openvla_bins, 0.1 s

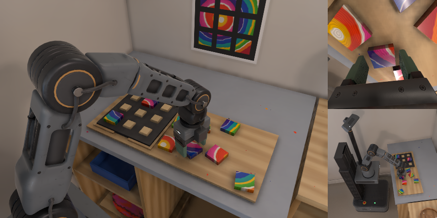R 84 110 786, 5 76 65, 81 -41 42, 66. Base. Camera 636, -5 -76 -65

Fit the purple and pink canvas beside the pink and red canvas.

128 130 130 128 128 128 180 128 128 128
